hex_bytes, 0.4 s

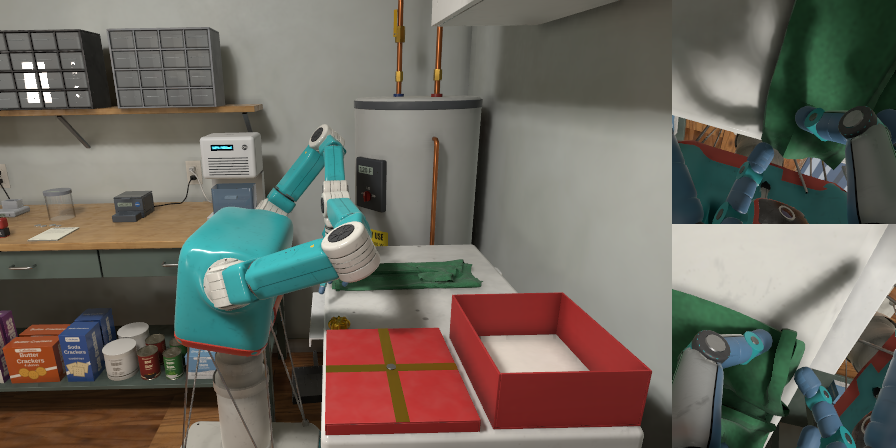R -5 500 1116, 0 100 0, -91 0 41, 28, tips 0 -21 124, 96 0 109, 0 20 123, -96 0 108. L -6 499 1253, 0 100 0, 91 0 -41, 27, tips 0 20 123, 96 0 108, 0 -20 123, -96 0 108. Base. Camera 529, 0 29 96, 100 2 0

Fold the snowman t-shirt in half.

8048148A7800800800C818008008008008008008008008008008008007EA81A8AB800800800C98800800800800800800800800800800800800800800800
